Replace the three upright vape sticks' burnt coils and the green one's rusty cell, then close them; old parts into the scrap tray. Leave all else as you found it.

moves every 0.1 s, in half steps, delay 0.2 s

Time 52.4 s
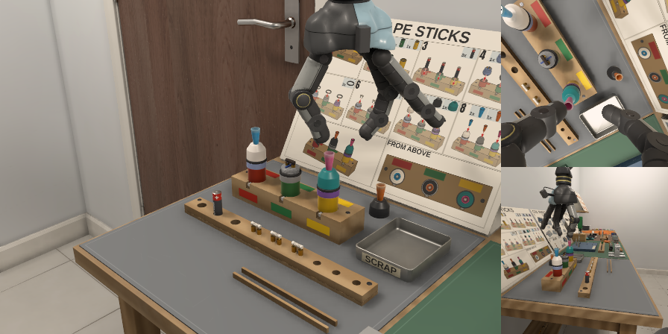C524 R529567437500600501600500499044t500465676i530624657m500533678r470622659e470423371

R486508492498554499500r500504496
R491514495500530500500
R498510499500512500500
hold
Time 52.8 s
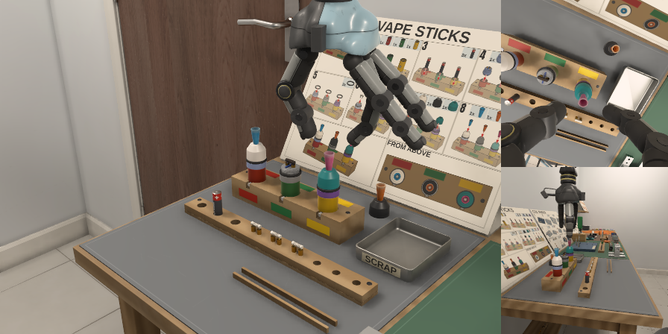C524 R525567435500600500586500449045t500465676i530624657m500533678r470622659e465422374

hold
hold
hold
R501518498t500501500m500498500r500503498
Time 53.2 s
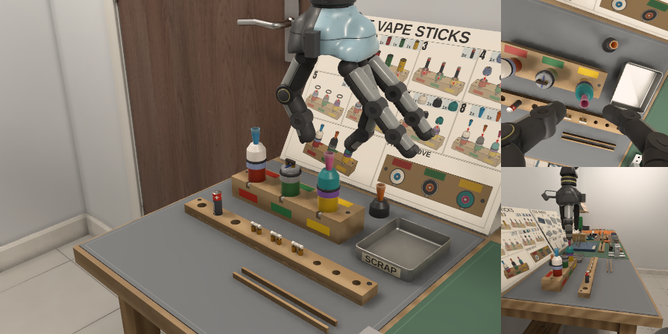C524 R525568435500600500585500447045t500465676i530624657m500533678r470622659e465422374

R501538498m500497499
R500552500t500506499i500497503m500490498r500500499
R498556499t500503500i500501500m500498500r500501499
R500546500t500505499i500499501m500493499r500499501
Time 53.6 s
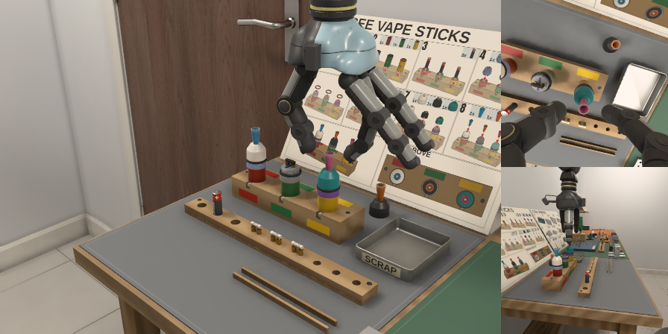C524 R525575435500600500585500447040t500466676i530624657m500530677r470623658e467425377

R501532498t500500501i500501499m500503501r500501499
R501514498
hold
Rt500499500r500501499
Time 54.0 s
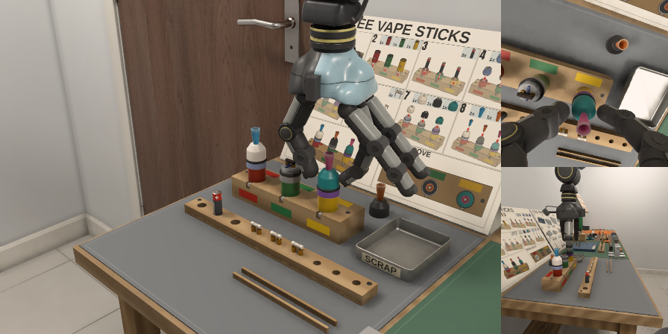C524 R525582435500600500585500447036t500468676i530623659m500528678r470624658e470428381

R498500499
hold
R500500500
hold
R500502500
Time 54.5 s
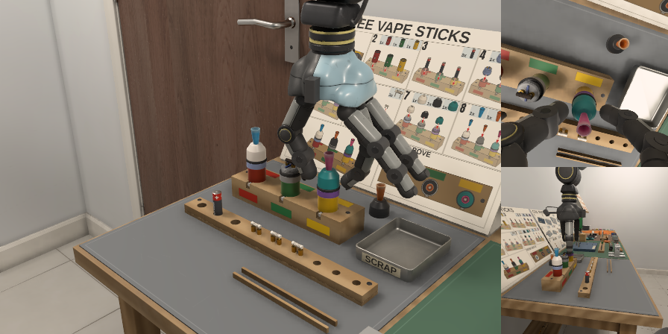C524 R525582435500600500585500447039t500468676i530623659m500530678r470624657e470428380

hold
R500500500
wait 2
Rt500504500m500497500
Rt500505500m500495500
R500500500t500505500
Rt500505500m500495500
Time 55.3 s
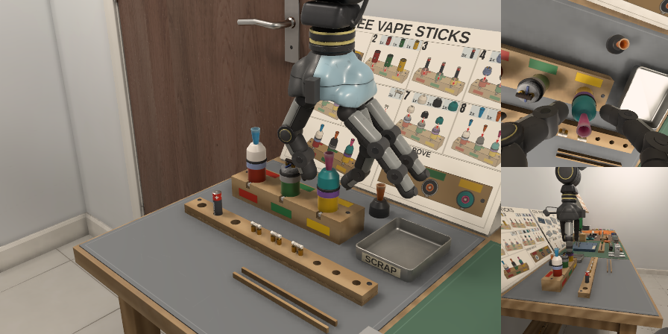C524 R525583435500600500585500447036t500469676i530623659m500528678r470624657e470428381

R500500500500492500500t500502500m500498500
R500500500500484500500t500507498i500500499m500490497r500497503
R500500500500474500500t500512496i500496503m500481493r500495505
R500500500500466500500t500515494i500493506m500477491r500493506
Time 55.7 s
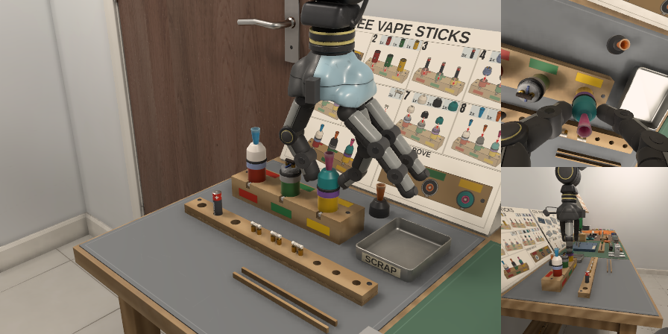C524 R525583435500600500587500450029t500473676i530623659m500525678r470624657e471428380

R500500500500452500500t500514495i500493505r500492506
R500500500500436500500t500515495i500495504m500477492r500492506
R501498498500422500500i500495503m500477491r500492506e534498472
R500498500500414500500i500494504r500492505
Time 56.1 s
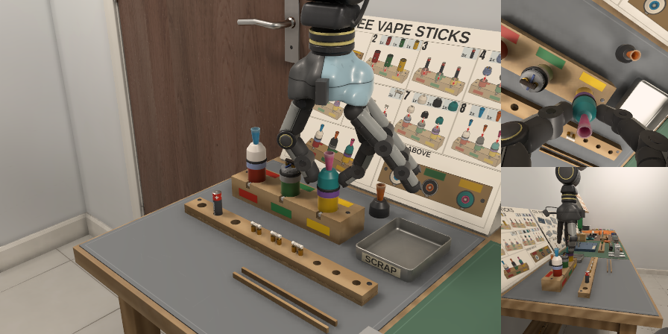C524 R525583435500600500598500480025t500475675i530613667m500523677r470616664e474428377

R500500500500408500500r500492505
R500498500500404500500i500494503r500492505
R500498500499402502500i500496502r500492505
R500500500499400502500i500496502r500492504
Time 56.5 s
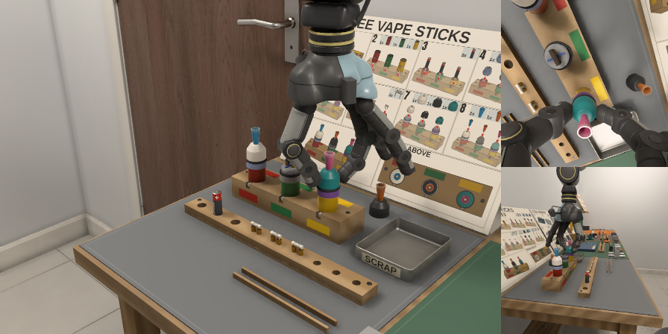C524 R525583435501600500589499545025t500475675i530607671m500523678r470607670e481428371

R500498500500400500500i500495502
R500498500500402500500
R500498500500408500500i500495502r500496501
R500498500500420500500i500495502
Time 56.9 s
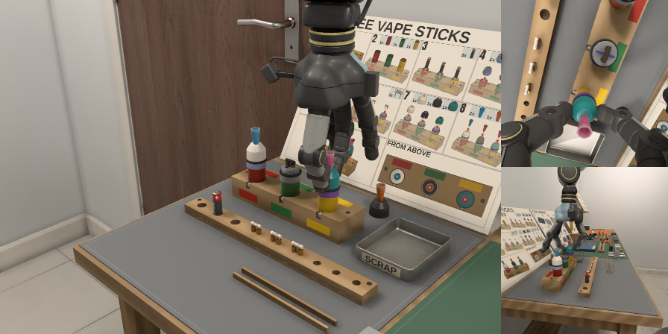C524 R525583435501600500533500594025t500475675i530600674m500523678r470598675e489430365

R500498500500444500500
R500498500499474502500
hold
hold
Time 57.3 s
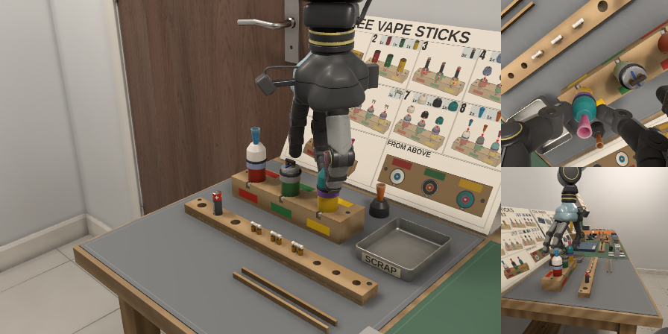C524 R525583435500600500482500598025t500475675i530595676m500523677r470594676e494431361

hold
hold
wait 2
R499498497
hold
